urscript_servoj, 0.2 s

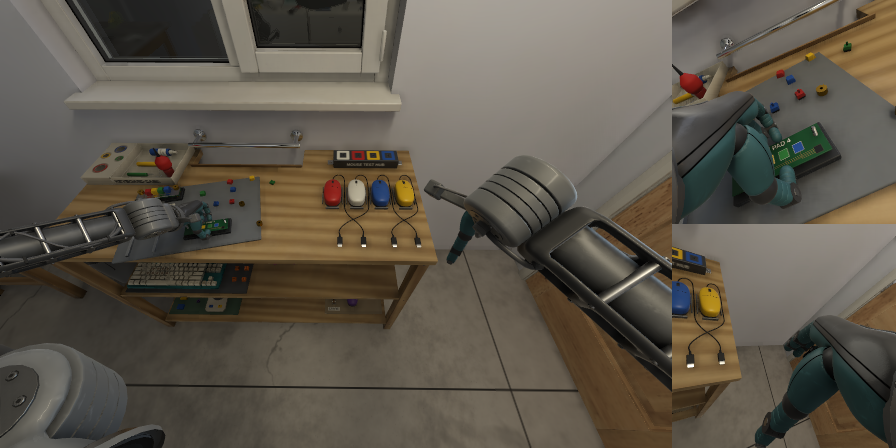R joints 96 16 -84 91 -119 87 -106, 578 39 236, 0 0 -100, 100 0 0, 96, tips 15 -12 123, 21 106 124, 4 106 125, -13 107 122. L joints 80 123 -108 121 41 -40 81, 309 631 18, 15 -8 -99, -60 -80 -3, 21, tips 16 -22 107, 17 -71 108, 6 -45 65, -10 -42 58. Torso joints 390. Camera 216 49 627, 46 40 -80, 66 -76 0
servoj([1.6827, 0.2711, -1.4702, 1.5807, -2.0837, 1.5262, -1.8471]) # right
rq_move(0) # right
set_thumb([0.015, -0.012, 0.123]) # right
set_index([0.021, 0.106, 0.124]) # right
set_middle([0.004, 0.106, 0.125]) # right
set_ring([-0.013, 0.107, 0.122]) # right
servoj([1.4040, 2.1402, -1.8885, 2.1049, 0.7104, -0.6944, 1.4080]) # left
rq_move(200) # left
set_thumb([0.016, -0.022, 0.107]) # left
set_index([0.017, -0.071, 0.108]) # left
set_middle([0.006, -0.045, 0.065]) # left
set_ring([-0.010, -0.042, 0.058]) # left
set_torso([0.390])

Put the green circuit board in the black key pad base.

servoj([1.4043, 2.1398, -1.8905, 2.1039, 0.7083, -0.6927, 1.4095]) # left
rq_move(201) # left
set_thumb([0.016, -0.021, 0.107]) # left
set_index([0.017, -0.070, 0.108]) # left
set_ring([-0.010, -0.041, 0.058]) # left
